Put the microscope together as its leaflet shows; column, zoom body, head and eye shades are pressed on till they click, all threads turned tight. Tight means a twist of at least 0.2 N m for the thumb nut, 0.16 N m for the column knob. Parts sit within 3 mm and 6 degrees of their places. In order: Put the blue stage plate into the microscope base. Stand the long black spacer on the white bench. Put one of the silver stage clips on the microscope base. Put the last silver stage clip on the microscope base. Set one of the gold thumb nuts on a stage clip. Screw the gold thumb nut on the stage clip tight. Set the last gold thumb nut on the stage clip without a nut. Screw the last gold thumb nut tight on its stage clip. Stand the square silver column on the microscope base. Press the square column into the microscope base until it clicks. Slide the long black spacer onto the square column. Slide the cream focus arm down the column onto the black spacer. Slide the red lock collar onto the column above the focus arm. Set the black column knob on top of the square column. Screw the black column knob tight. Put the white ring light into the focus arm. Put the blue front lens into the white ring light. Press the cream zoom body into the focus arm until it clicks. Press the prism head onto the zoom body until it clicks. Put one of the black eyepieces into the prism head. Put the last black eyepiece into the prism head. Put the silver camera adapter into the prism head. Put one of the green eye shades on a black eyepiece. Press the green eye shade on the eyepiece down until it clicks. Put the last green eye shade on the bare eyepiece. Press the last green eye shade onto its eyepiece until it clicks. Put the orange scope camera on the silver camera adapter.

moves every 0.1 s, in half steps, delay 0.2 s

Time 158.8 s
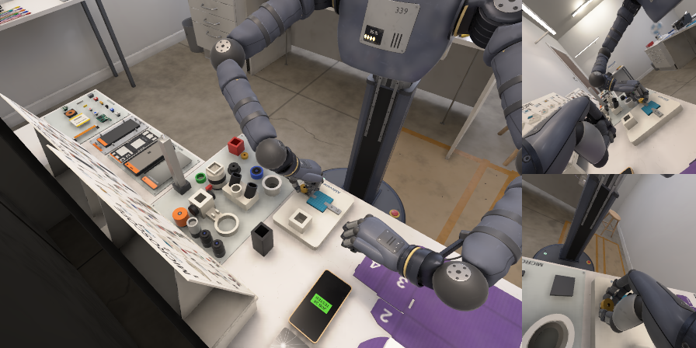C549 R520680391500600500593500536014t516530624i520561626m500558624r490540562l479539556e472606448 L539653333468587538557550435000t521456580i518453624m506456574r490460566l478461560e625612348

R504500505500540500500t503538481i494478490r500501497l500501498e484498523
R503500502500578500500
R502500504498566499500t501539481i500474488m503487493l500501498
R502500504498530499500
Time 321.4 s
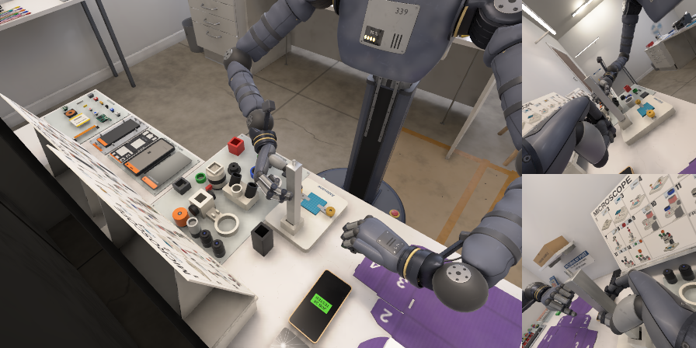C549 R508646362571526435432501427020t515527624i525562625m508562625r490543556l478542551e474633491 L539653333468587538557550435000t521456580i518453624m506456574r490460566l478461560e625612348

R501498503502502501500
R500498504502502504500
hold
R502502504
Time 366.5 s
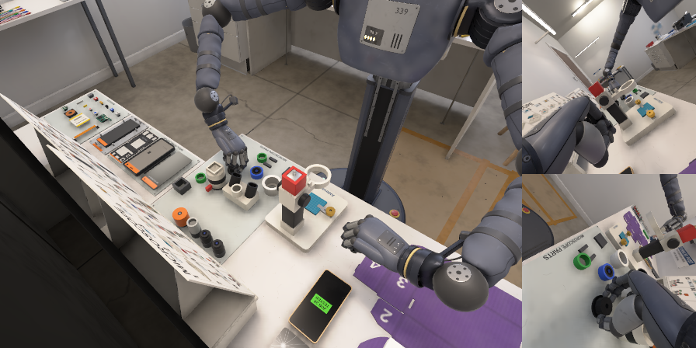C549 R467684418485597481579500438029t515521624i524566625m506563626r490540566l479539559e460602513 L539653333468587538557550435000t521456580i518453624m506456574r490460566l478461560e625612348

R502496501t501511498i499494499m500496499r500500497l501500497 L500502507
R504472498500498500500t501512497i499493498m500495498r500500497l501501497 L492506525501500503500
R507442492 L483516548501498505500
R517420480500496500500t501514497i499491498m499493498r500500497l500500498 L476536569502494508500
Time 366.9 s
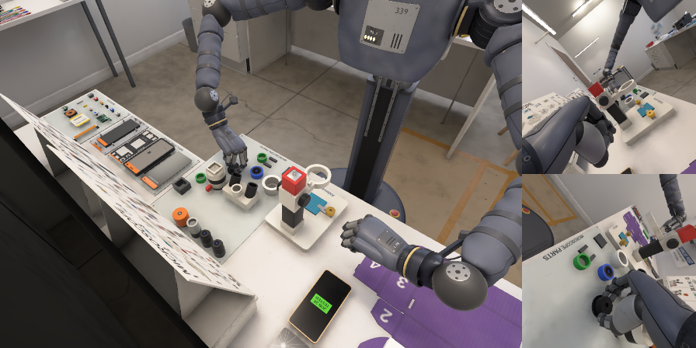C549 R467683418485597481579500438026t515524624i524565626m507565625r490540562l479539557e460602513 L539653334467586538557550435000t521456580i518453624m506456574r490460566l478461560e625613348

R528412468500494500500r500501497l500500498 L471556581503492511500
R537412452500494500500i499491498l500500498 L468568583504490514500e502552529
R542420444500494500500t502515497r500501498l500501498e485488443 L469570581504490516500e497552533
R547428439500492500500r500501498 L473570574504492514500e489552535
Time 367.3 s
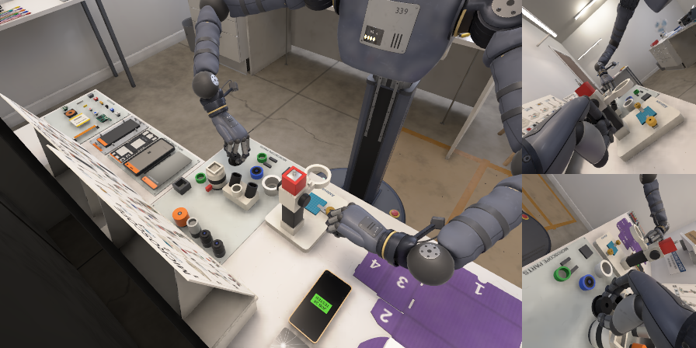C549 R471666413486597480581500441025t515524624i524564626m506564625r490541559l479539554e458598512 L532662348460584538556555438000t521456580i518453624m506456574r490460566l478461560e629620352

R549432436500490500500t502516496i498491497m500494497l500501499 L476568565503494511500e480548535
R551434432500490500500r500501499l500501499 L486560540
R552434431500490500500t501517496 L494550518
R554436432500490500500i499490497r499501499l500501499 L500536504499498502500
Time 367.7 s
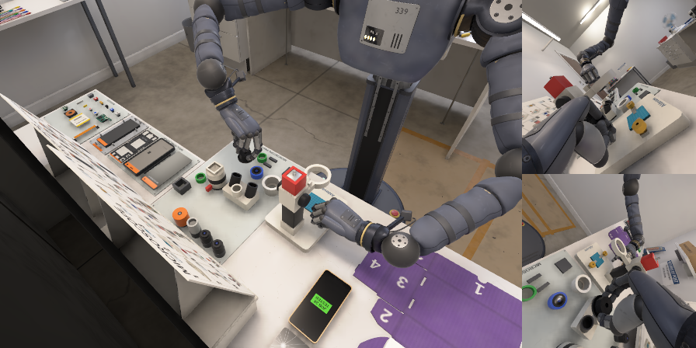C549 R481651400487597479584500446025t515524624i524564626m506563625r490542557l478541552e456595501 L526676362451579538554561442000t521456580i518453624m506456574r490460566l478461560e630630359

R551436432500490500500m500493498 L503526502
R553436433500492500500e506478402 L503520502
R553436433500492500500t502518496 L502522504
R552438431500492500500i498489497m500493497 L502526504
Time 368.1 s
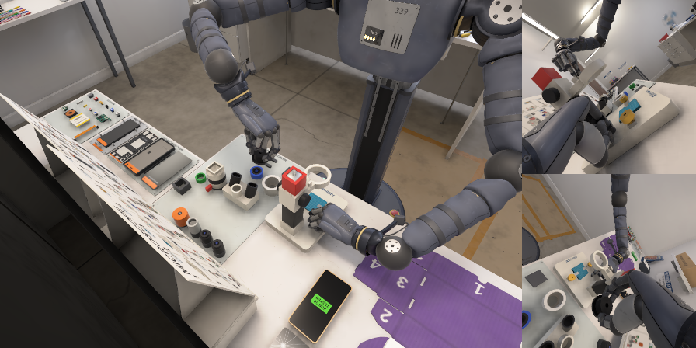C549 R492637385489597479588500452025t515524624i524564626m506563625r490543556l478542551e455593484 L525683363450578537554562442000t521456580i517452625m506456574r490460566l478461560e627634362

R550440430498494499500 L502530504
R549444429498494499500
R544452433500494500500e533472412 L501530505
R530484453 Li500503499
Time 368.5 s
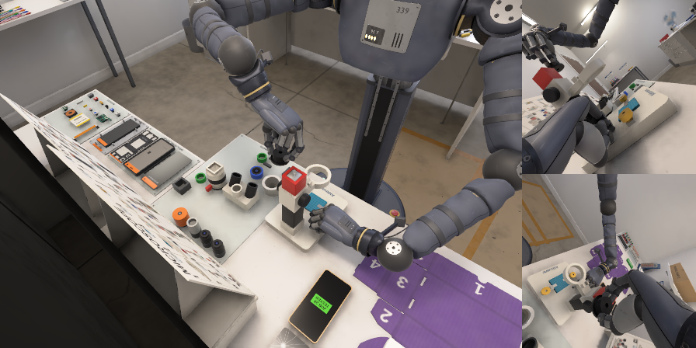C549 R504623370490597478590500457025t515524625i524564626m506563625r490543556l478542551e459588465 L525683363449577537553563443000t521456580i517449625m506456574r490460566l478461560e627635363

R515516474 Li500504499
R502524492 Li500505498
Li501507498
R496504500 Li501506498
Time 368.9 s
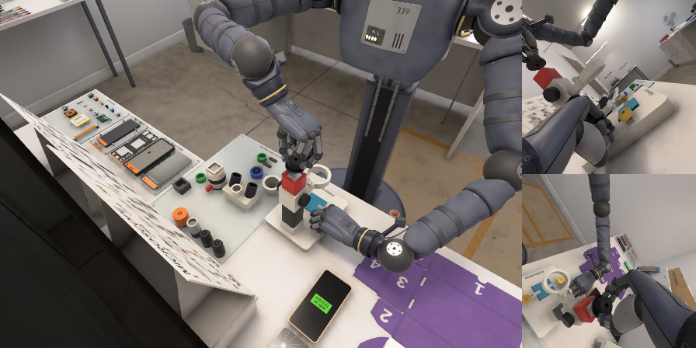C549 R510621362490597479591501459025t515524625i524564626m506563625r490543556l478542551e464584453 L526683363449577537553563443000t521456580i516448626m506456574r490460566l478461560e627635363

hold
Li501507498
hold
hold
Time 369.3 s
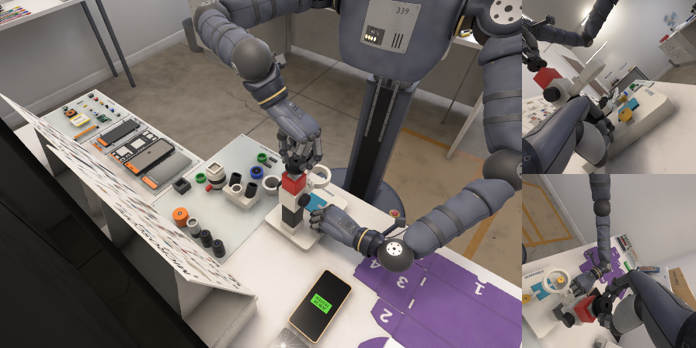C549 R510621362490597478591500459025t515524625i524564626m506563625r490543556l478542551e464585453 L526683363449577538553563443000t521456580i516448626m506456574r490460566l478461560e627635363

Li502510497
Li502511496
R494504499
R492504498 Li502511496
Li502512496
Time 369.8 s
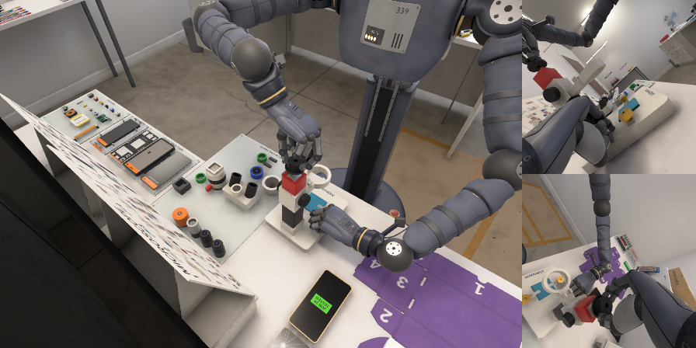C549 R510621362490597478591500459025t515524625i524564626m506563625r490543556l478542551e464585453 L525683363449577538553563443000t521456580i517449625m506456574r490460566l478461560e627635363

Rt503519495
R498504499 Li502512495
hold
R498508496505500496500
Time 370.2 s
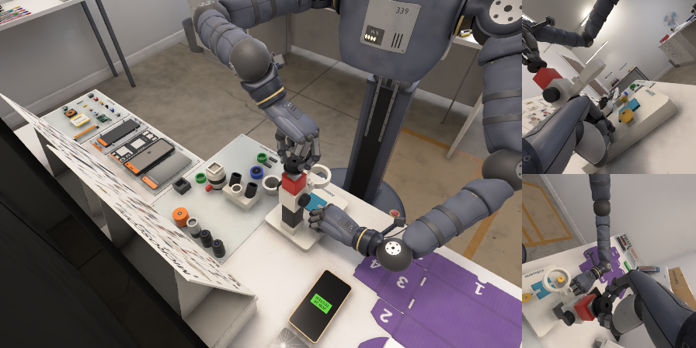C549 R509621362490597478591500459025t515524625i524564626m506563625r490543556l478542551e464585453 L525683363449577538553563443000t521456580i517451625m506456574r490460566l478461560e626635363

R497512494510500492500 Li501510496
R498514492508500491500
L503532502
R498512499 Li502509496
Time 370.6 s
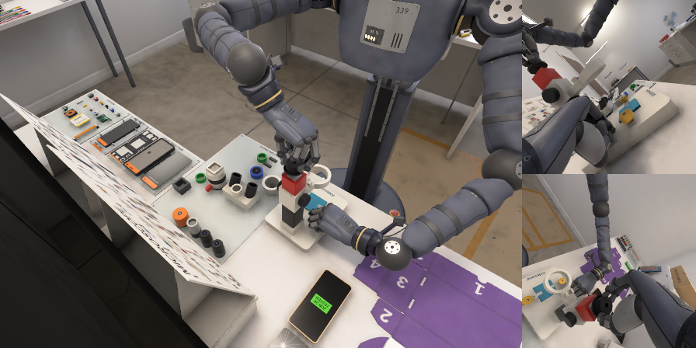C549 R509622362494598482591499459025t516524624i524564626m506563625r490543556l478542551e464586452 L525683363449577538553563443000t521456580i517453624m506456574r490460566l478461560e626635363

R498518499
R498520499 Li501509496
hold
R498506499 Li501509496
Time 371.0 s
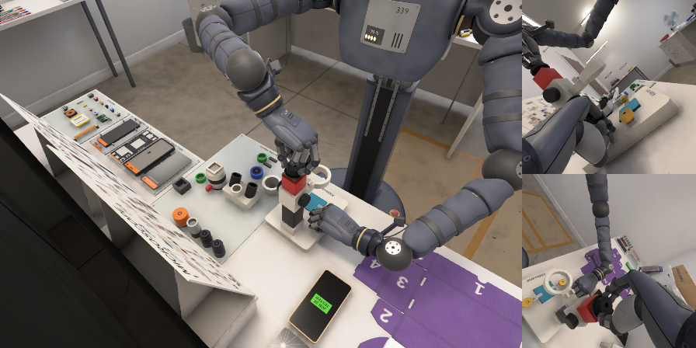C549 R509625361495598483591498459025t516524624i524564626m506563625r490543556l478542551e465587452 L525683363449577537553563443000t521456580i518450625m506456574r490460566l478461560e626635363

hold
Li502512496
hold
Li502513495
hold
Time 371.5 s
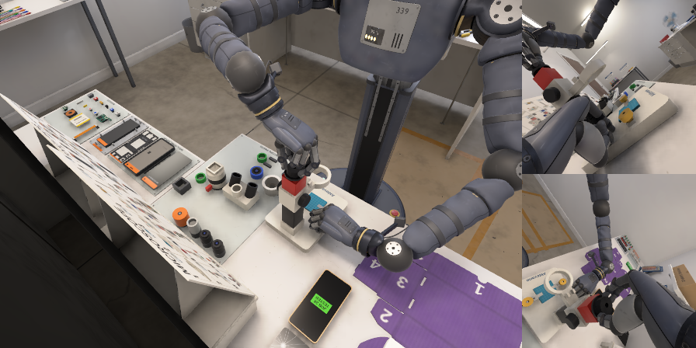C549 R509625361495598483591498459025t516524624i524564626m506563625r490543556l478542551e465588452 L525683363449577538553563443000t521456580i517450625m506456574r490460566l478461560e626635363

Li502513495
hold
hold
hold
R499504497
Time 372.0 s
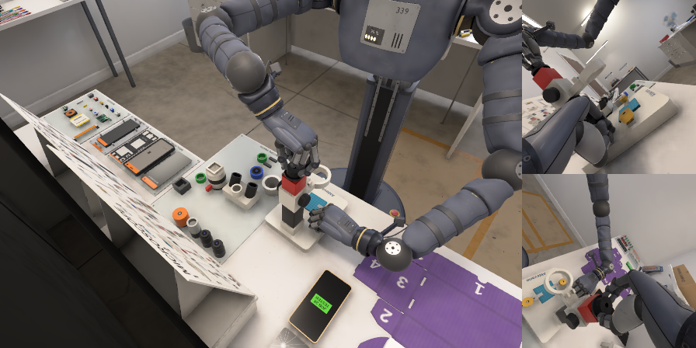C549 R509625361495598483591498459025t515524624i524564626m506563625r490543556l478542551e465588452 L525683363449577538553563443000t521456580i517452625m506456574r490460566l478461560e626635363

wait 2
R499506497501536498500
R499506497503572499500
R499506497500584500500
R500508496500584500500e498494503
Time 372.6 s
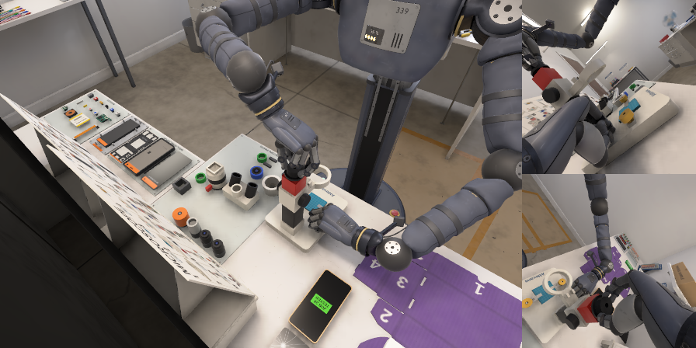C549 R509625361493598484587498451025t515524624i524564626m507563625r490543556l478542551e464587453 L525683363449577538553563443000t521456580i517452624m506456574r490460566l478461560e626635363

R500508496500586500500e509528484
R500508496500594500500e520538465 Le479502504
R499506495500602500500e530522448 Li502510496
R499506495500606500500
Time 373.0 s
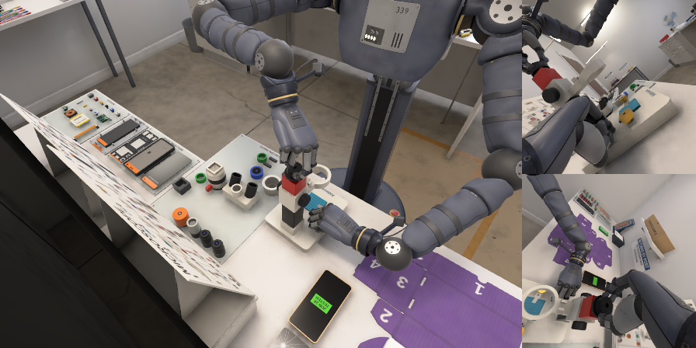C549 R509625361485598491542498409025t514524624i524564626m507563625r490543556l478542551e463586455 L525683363449577538553563443000t521456580i517452624m506456574r490460566l478461560e626635363

R500506496502598501500
R500504496502560501500t504518496i498488496m499493498 Li501509496
R499502497t503513497i499492497m500495498
Rt502504499i500498499m500499499
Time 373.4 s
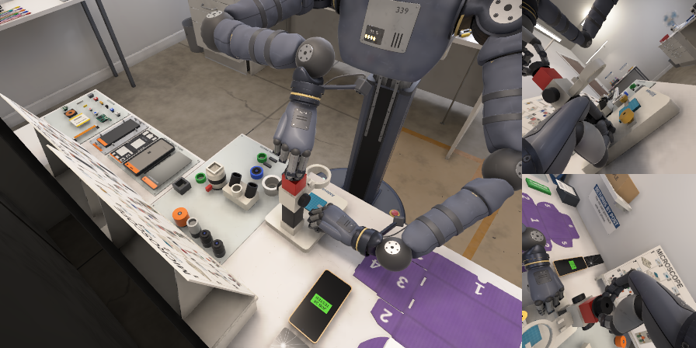C549 R509625361483599503471497404025t514524624i524564626m507564625r490543556l478542551e470588444 L525683363449577537553563443000t521456580i518453624m506456574r490460566l478461560e626635362

Rt501499500i500501500m500501500 Li502511495
Rt501498500i500502500m500502500 Li502512495
Rt501497500i500503500m500503500
Rt501496500i500505500m500505500 Li503514494
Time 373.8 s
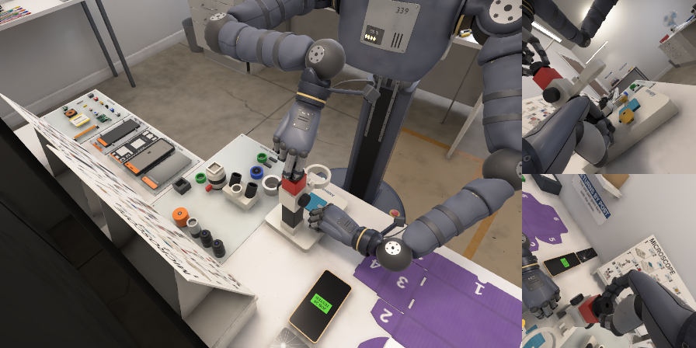C549 R509625361483598504463497407027t513523624i524565626m506565625r490543556l478542551e472588442 L525683363449577538553563443000t521456580i517451625m506456574r490460566l478461560e626635362

Rt501489500i500514500m500514500r500498503l500499501 Li502512495
Rt501493500i500512500m500512500r500498506l501498505
Rt501497500r500499505l501498504 Li502513495
Rm500502500r500500503l501499506
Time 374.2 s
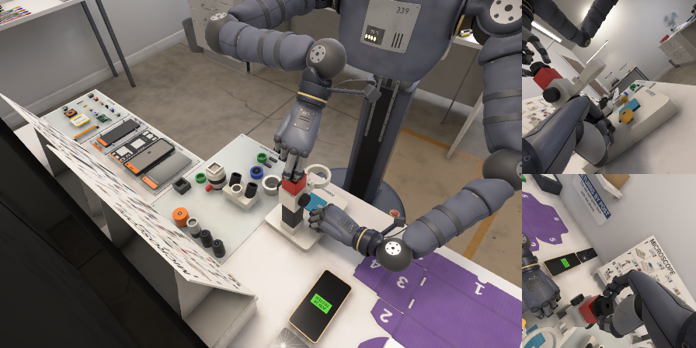C549 R509625361483598504463498407040t514517624i524572626m506572626r490542556l478542551e472588441 L525683363449577538553563443000t521456580i517451625m506456574r490460566l478461560e626635363

Rr500500502
Rr500500502l500500504
Rr500500502l500500502
Rr500500502
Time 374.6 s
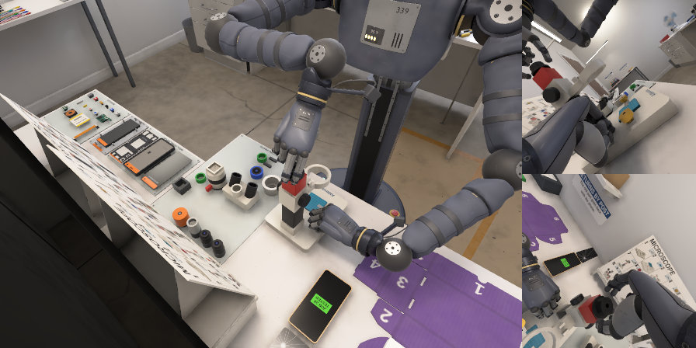C549 R509625361483598504463498407051t515514624i524580626m506580626r490541562l479539557e472588441 L525683363449577538553563443000t521456580i517452625m506456574r490460566l478461560e626635362

Rr500500502
R500506493
R508506475501492498500i500499500
R516508456502482497500
R512508451502478497500
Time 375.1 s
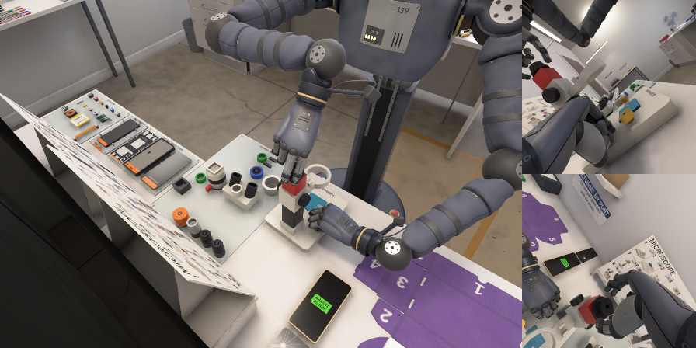C549 R509625360483598504463498407051t515514624i524580626m506580626r490541565l478539559e472588441 L525683363449577538553563443000t521456580i517452624m506456574r490460566l478461560e626635362

R499506458500478496500 Li502510496
R485504466499478497500t500504500e500498500
R477506475499478497500t498504500
R470506487499478497500t496505500 Li502510496
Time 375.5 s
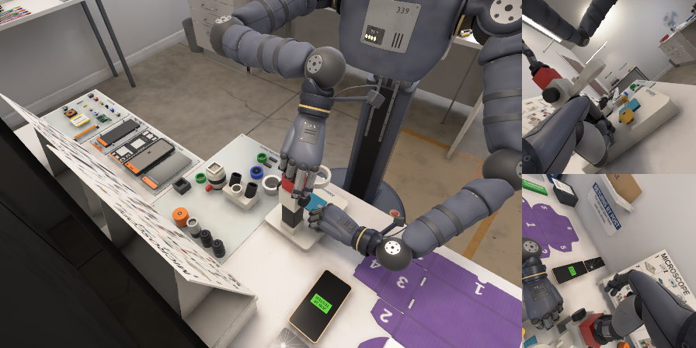C549 R512626351485599503478500402053t517511625i524579626m506580626r490541565l478539559e475588438 L525683363449577538553563443000t521456580i517452625m506456574r490460566l478461560e626635362

R466506499502478497500
R467506513502478497500t492502499
R474508524502476497500t491497500
R487508534502476497500t492492500 Li500509496
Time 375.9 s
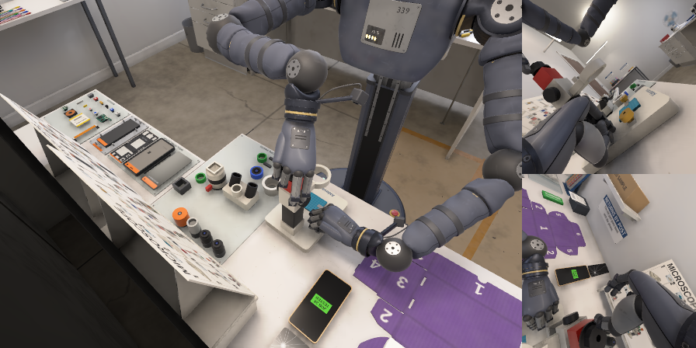C549 R508625349486599501494501400044t520521624i524579626m506580626r490541565l478539559e473588440 L525683363449577538553563443000t521456580i518452625m506456574r490460566l478461560e626635363

R501508538502476497500t495488501
R518508533502476497500t500487501
R530508524502478497500t503489501
R538506511500478496500t506493500 Li501508496
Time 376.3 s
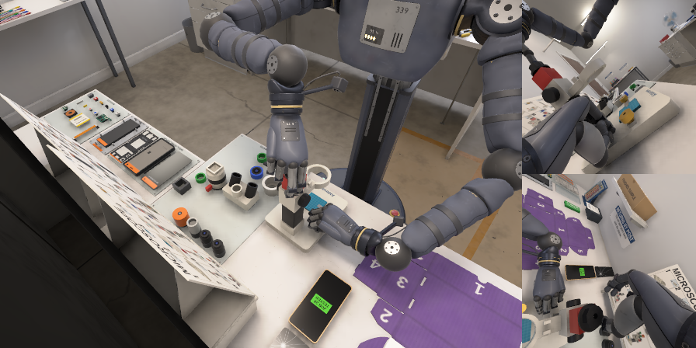C549 R506626355488599500511501401046t508518624i524579626m506580626r490541565l478539559e468589447 L524683363449577538553563443000t521456580i517453624m506456574r490460566l478461560e626635362

R538506499500478496500t508497500
R536504486502478497500t509501500 Li501507497
R529504478502478497500t508505501
R518504469502478497500t506509501 Li501506497
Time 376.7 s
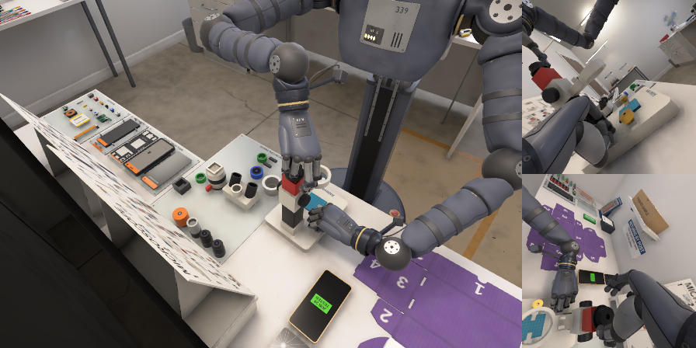C549 R513626357491600499527501404059t511505624i524579626m506580626r490541565l478539559e467591448 L524683363449577537553563443000t521456580i517453624m506456574r490460566l478461560e626635362

R503506467502478497500t502511500
R487504471500478496500t499512500
R475504479500478496500t496510500 Li502512495
R467506493502478497500t493506500 Li502513494
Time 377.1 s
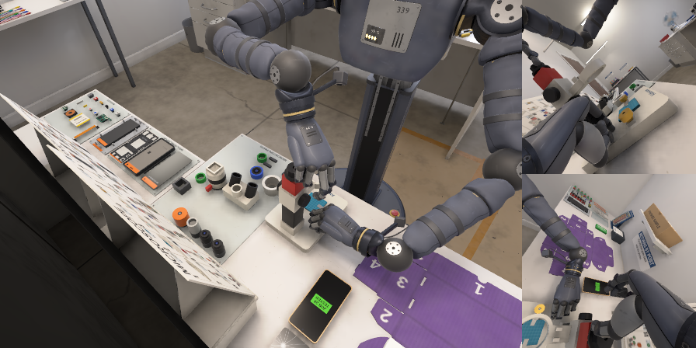C549 R517626352493600499542502409053t522511624i524579626m506580626r490541565l478539559e471591443 L525683363449577538553563443000t521456580i517449625m506456574r490460566l478461560e626635363

R466508506501476498500t492501500 Li502514494
R468506519501476498500t492497500e493506512
R476508530502478497500t494492500e489502515 Li502512495
R488508537502478497500t497489501e490508517 Li502513495
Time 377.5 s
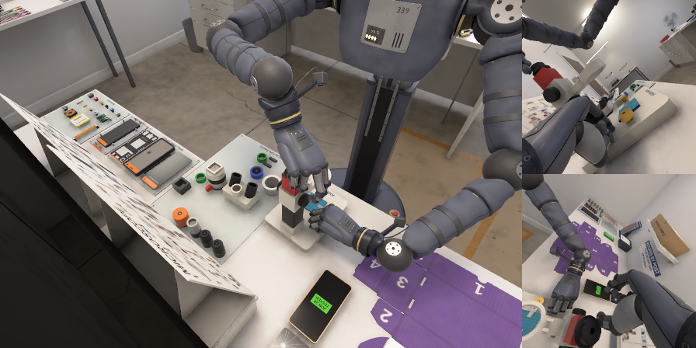C549 R513626350495600498557501418040t517525624i524579626m506580626r490541565l478539559e471592443 L525683363448577538552563443000t521456580i517449625m506456574r490460566l478461560e626635363

R502508540502478497500t501487501
R518506536503478495500t505487501
R530504529503478495500t509491501 Li502514495
R536504514502478497500t511497501
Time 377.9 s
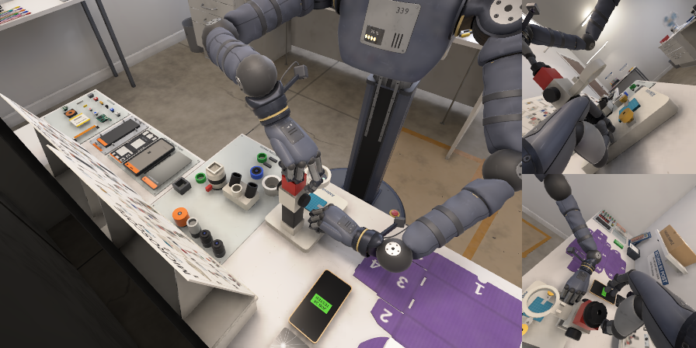C549 R511626357497600499569501428050t506514623i524579626m506580626r490541565l478539559e468593447 L525683363449577538552563443000t521456580i517450625m506456574r490460566l478461560e626635362

R537504501502480497500t510503501 Li503514494
R531506486501488498500t507507501
R522506474501494498500t504510500
R507506467t500512500 Li502512495
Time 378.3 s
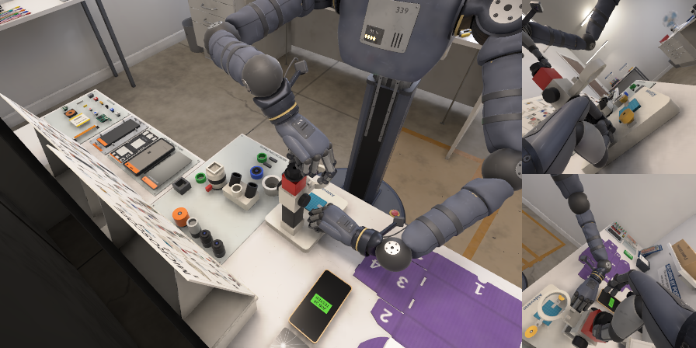C549 R518626360500600499579500439061t518503624i524579626m506580626r490541565l478539559e470595446 L525683363449577538553563443000t521456580i517452624m506456574r490460566l478461560e626635362

R495506465t496513500
R479506469t493510500
R466506478t491504500
R463506492t490499500 Li503514494
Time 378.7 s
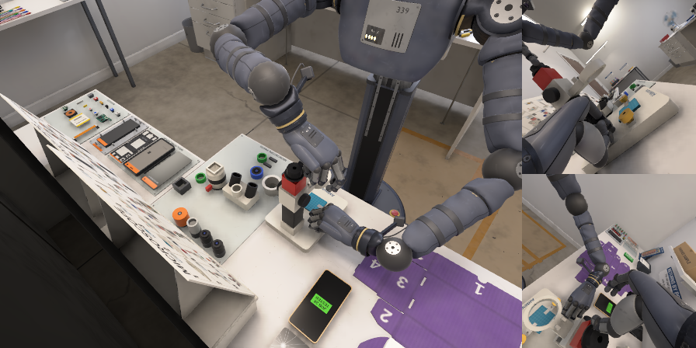C549 R520626354501600500580499440047t524517624i524579626m506580626r490541565l478539559e474595441 L525683363449577538553563443000t521456580i517451625m506456574r490460566l478461560e626635363

R462506506t491495500
R462506517t493492500
R467508529t496490500
R477508544t500489501e477502531 Li503515494
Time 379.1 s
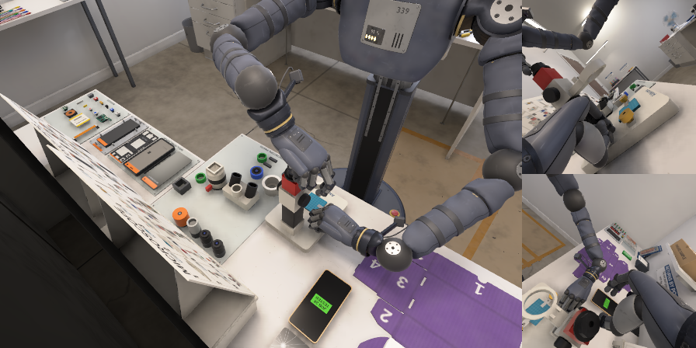C549 R514626352500600499580499440040t512524623i524579626m506580626r490541565l478539559e474594440 L525683363449577538553563443000t521456580i517451625m506456574r490460566l478461560e626635363

R485508549t503490501
R494506531t504495501
Rt504500500
Rt503502500
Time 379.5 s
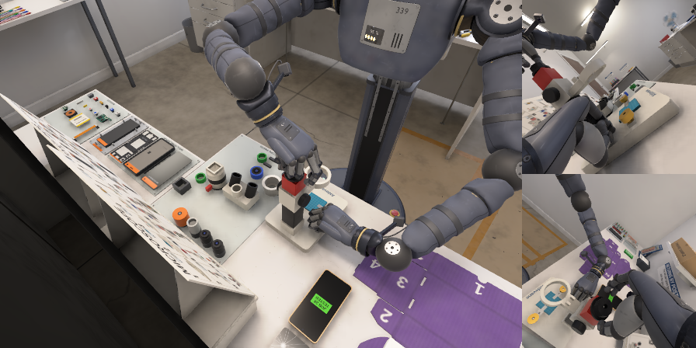C549 R509627361500600499580499440052t511512624i524579626m506580626r490541565l478539559e468595448 L525683363449577538553563443000t521456580i517453624m506456574r490460566l478461560e626635362

R499506497t502503500 Li502512495
hold
Li502512495
R503502499
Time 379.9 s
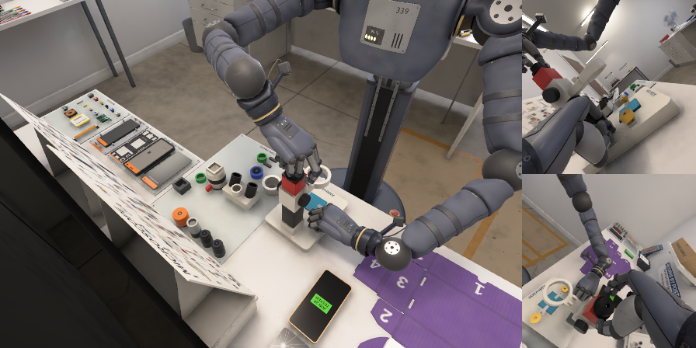C549 R510627361500600500580500440051t515513624i524579626m506580626r490541565l478539559e468595449 L524683363449577537553563443000t521456580i519453624m506456574r490460566l478461560e626635362

R524502498 Li500511495
R541502496
R541504489
R533504482
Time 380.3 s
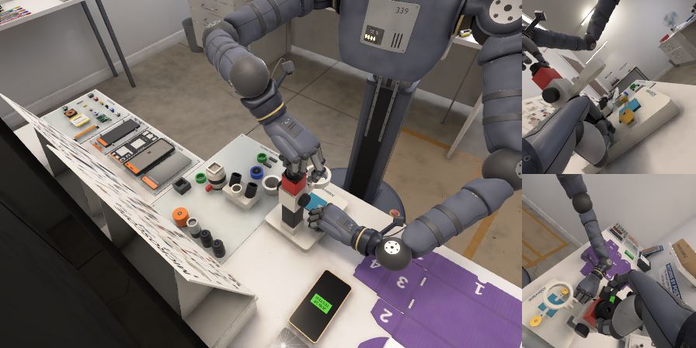C549 R513627362500600500580499440051t515513624i524579626m506580626r490541565l478539559e468595448 L524683363449577538553563443000t521456580i517453624m506456574r490460566l478461560e626635362

R526504476t500506500
R518504469t498508500
R505504464t496510500
R490504462t493508499
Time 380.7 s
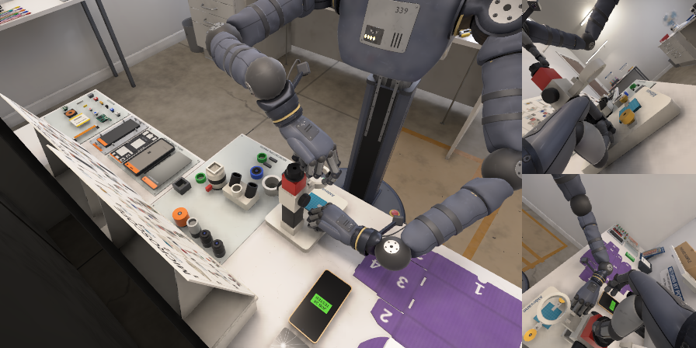C549 R519626359501600500580500440055t519510625i524579626m506580626r490541565l478539559e471595445 L524683363449577537553563443000t521456580i518454624m506456574r490460566l478461560e626635362

R474506469t492504499
R465508480t492500499
R463506492t494496500 Li502509496
R463506504t496493501
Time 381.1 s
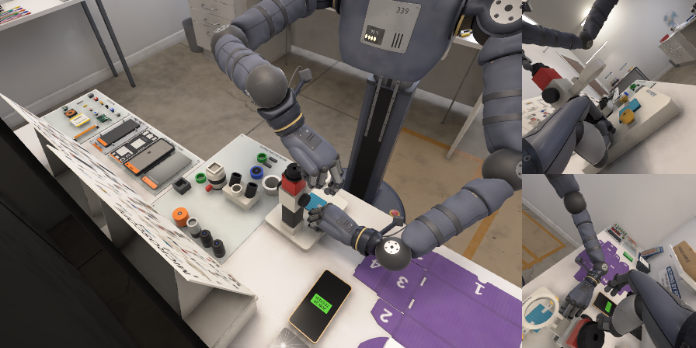C549 R518626353500600500580500440042t516522624i524579626m506580626r490541565l478539559e474594440 L524683363449577538553563443000t521456580i518454624m506456574r490460566l478461560e626635362

R468506519t498491501 Li501509496
R477506528t500490501 Li500513494
R491504532t502493500 Li500513494
R502504532t505494500e488498516 Li501512495
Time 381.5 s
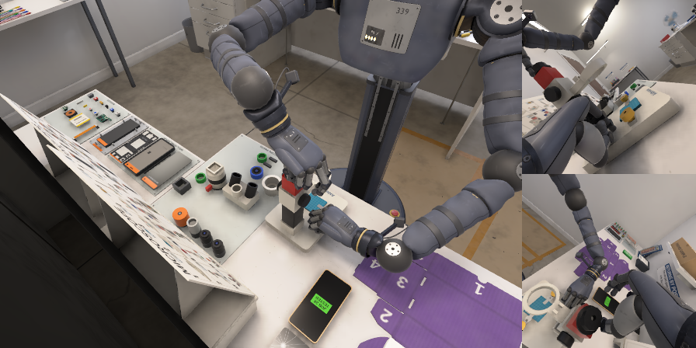C549 R512627354500600500580499440046t509518624i524579626m506580626r490541565l478539559e473595442 L525683363449577538553563443000t521456580i518450625m506456574r490460566l478461560e626635362

R517506526t508496501e492496509 Li502514494
R525504517t509500501e500502500
R532504505t509503501
R532504493t508507500 Li502511495
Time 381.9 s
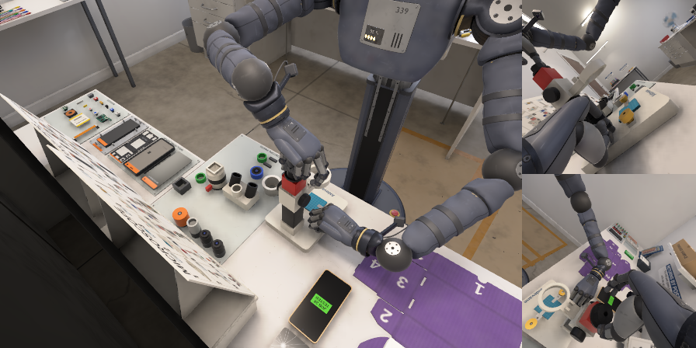C549 R513627360500600499580500440057t510507624i524579626m506580626r490541565l478539559e469595446 L525683363449577538552563443000t521456580i517451625m506456574r490460566l478461560e626635362

R528504479t505510500 Li502512495
R518504469t502511500
R504504465t498511500 Li502511496
R491504467t495509500 Li502513495
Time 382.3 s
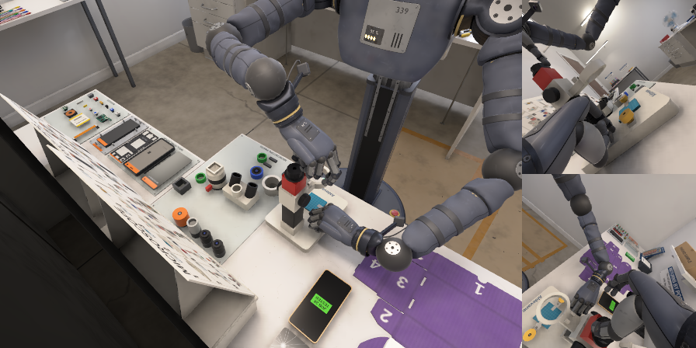C549 R519627359500600500580500440056t521508624i524579626m506580626r490541565l478539559e471595445 L525683363449577538553563443000t521456580i517451625m506456574r490460566l478461560e626635362

R478506471t492506500 Li503515494
R468506479t492501500 Li503516493
R463506492t492498500
R463506504t493494500
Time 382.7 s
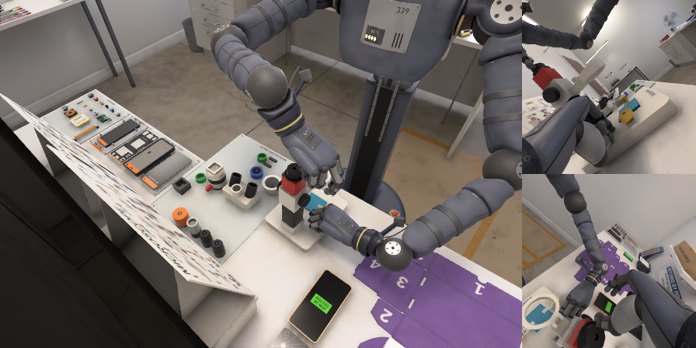C549 R518627353500600500580500440042t520522624i524579626m506580626r490541565l478539559e474594440 L525683363449577538553563443000t521456580i517451625m506456574r490460566l478461560e626635363

R467506518t495491500
R475508527t498488500 Li503516493
R485508533t502484501
R501506533t505486501
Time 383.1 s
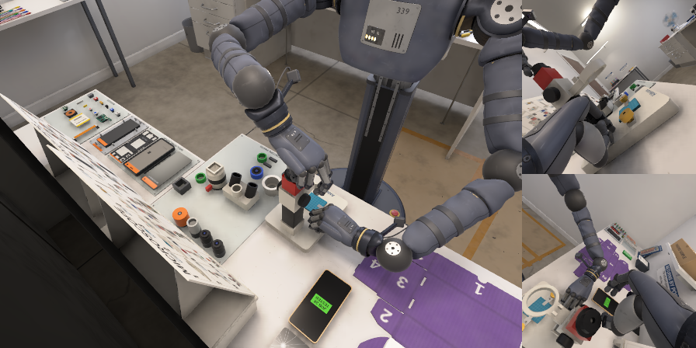C549 R513627354500600500580500440041t509523623i524579626m506580626r490541565l478539559e473594441 L525683363448577538552563443000t521456580i517450625m506456574r490460566l478461560e626635362

R512506530t510483502
R521506528t515481503 Li504517493
R527506521503502499500t522481503
R532506512t529483503e507494488 Li504518492
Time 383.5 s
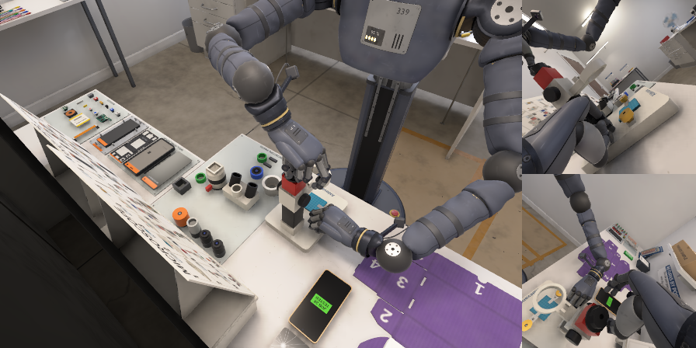C549 R514627357500600499581499441043t496521621i524579626m506580626r490541565l478539559e470596445 L525683363449577539552564443000t521456580i517450625m506456574r490460566l478461560e626635362

R531506502t534486503e513498482
R527504493t539492503e518498473
R519504488t541498503e519502476
R509506484t538504503
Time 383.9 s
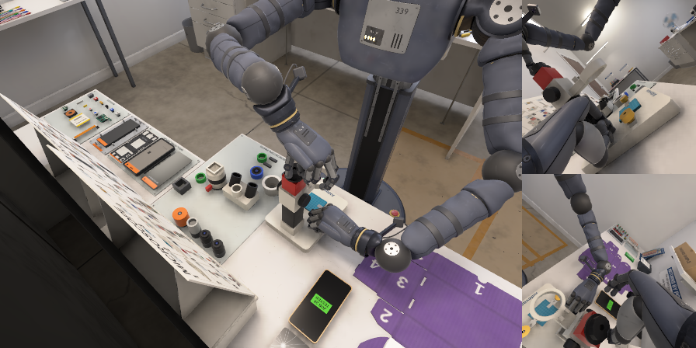C549 R517627356500600499581500442059t493505620i524579626m506580626r490541565l478539559e471595443 L524683363449577538552563443000t521456580i517452625m506456574r490460566l478461560e626635362

R501506487t537508501
R494506490t533512500 L508532502
R488506500t529514499
R482506511t525515498
